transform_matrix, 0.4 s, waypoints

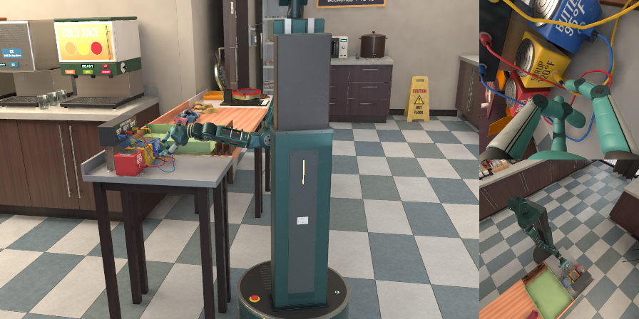R 141 575 69, 21 73 -65, -18 -62 -76, 30, tips 0 29 106, 18 10 152, -17 10 152. Base. Camera -1859 407 645, 95 -9 -30, -10 -99 -2
matrix: 0.960 -0.183 0.214 0.141 -0.282 -0.620 0.732 0.575 -0.002 -0.763 -0.647 0.069; gripper: 0.030; thumb: 0.000 0.029 0.106; index: 0.018 0.010 0.152; middle: -0.017 0.010 0.152
base: 0.000 0.000 0.000

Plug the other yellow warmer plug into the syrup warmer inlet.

matrix: 0.958 -0.188 0.218 0.126 -0.288 -0.621 0.729 0.526 -0.002 -0.760 -0.649 0.106; index: 0.017 0.010 0.153; middle: -0.018 0.010 0.153
base: 0.001 0.000 0.001
